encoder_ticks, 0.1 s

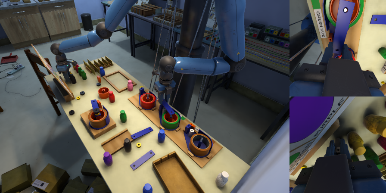R joints 33 33 45 0 -78 4, 528 -504 27, 0 0 -100, -60 -80 0, 17. L joints -33 -33 131 0 -98 108, 211 131 94, 0 -1 -100, 97 -26 0, 28. Torso joints 779. Base. Camera 698 582 694, -47 -59 -66, -78 62 0
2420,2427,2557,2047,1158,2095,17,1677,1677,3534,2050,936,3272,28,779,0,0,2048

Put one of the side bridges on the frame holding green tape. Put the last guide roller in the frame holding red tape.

2420,2427,2558,2047,1158,2095,0,1667,1677,3517,2045,950,3277,0,780,0,0,2048
